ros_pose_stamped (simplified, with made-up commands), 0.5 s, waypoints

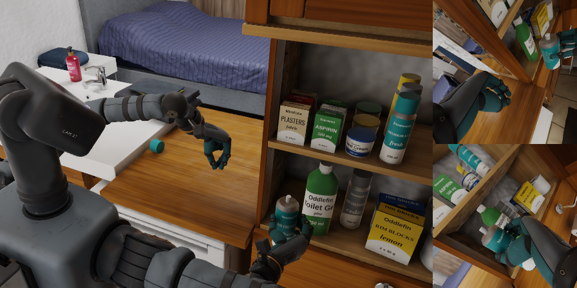R 441 -334 128, 90 44 0, 44 -90 1, 49, tips 14 16 124, 21 79 125, 4 80 125, -12 80 122, -27 77 109. L 484 -119 201, -1 0 -100, -78 62 0, 0, tips 15 -42 124, 24 -56 125, 6 -53 125, -10 -40 66, -21 -39 60. Camera -250 -459 777, 77 36 -53, 42 -91 0
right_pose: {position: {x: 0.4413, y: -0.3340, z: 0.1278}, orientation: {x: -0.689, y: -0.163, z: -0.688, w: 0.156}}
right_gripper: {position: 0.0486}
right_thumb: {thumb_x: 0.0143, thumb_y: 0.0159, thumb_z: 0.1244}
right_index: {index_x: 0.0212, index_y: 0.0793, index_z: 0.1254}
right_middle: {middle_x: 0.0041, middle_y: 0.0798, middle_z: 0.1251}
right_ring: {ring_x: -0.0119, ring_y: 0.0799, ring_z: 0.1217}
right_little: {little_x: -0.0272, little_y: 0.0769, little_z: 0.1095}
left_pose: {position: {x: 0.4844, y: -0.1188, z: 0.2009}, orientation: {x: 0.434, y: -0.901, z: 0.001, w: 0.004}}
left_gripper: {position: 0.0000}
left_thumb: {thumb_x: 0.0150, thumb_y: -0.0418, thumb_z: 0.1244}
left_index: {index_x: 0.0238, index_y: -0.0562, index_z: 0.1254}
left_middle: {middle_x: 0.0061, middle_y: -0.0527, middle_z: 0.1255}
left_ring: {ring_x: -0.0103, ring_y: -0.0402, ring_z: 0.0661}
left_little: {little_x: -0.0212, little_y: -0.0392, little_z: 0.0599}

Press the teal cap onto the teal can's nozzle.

right_pose: {position: {x: 0.4411, y: -0.3336, z: 0.1291}, orientation: {x: -0.689, y: -0.163, z: -0.688, w: 0.156}}
right_gripper: {position: 0.0340}
right_thumb: {thumb_x: 0.0165, thumb_y: 0.0650, thumb_z: 0.1044}
right_index: {index_x: 0.0202, index_y: 0.0506, index_z: 0.1182}
right_middle: {middle_x: 0.0043, middle_y: 0.0638, middle_z: 0.1210}
right_ring: {ring_x: -0.0109, ring_y: 0.0716, ring_z: 0.1206}
right_little: {little_x: -0.0271, little_y: 0.0753, little_z: 0.1095}
left_pose: {position: {x: 0.4840, y: -0.1192, z: 0.1773}, orientation: {x: 0.434, y: -0.901, z: 0.000, w: 0.003}}
left_gripper: {position: 0.0002}
left_thumb: {thumb_x: 0.0191, thumb_y: -0.0715, thumb_z: 0.1104}
left_index: {index_x: 0.0207, index_y: -0.0400, index_z: 0.1194}
left_middle: {middle_x: 0.0044, middle_y: -0.0365, middle_z: 0.1176}
left_ring: {ring_x: -0.0103, ring_y: -0.0402, ring_z: 0.0631}
left_little: {little_x: -0.0203, little_y: -0.0392, little_z: 0.0568}
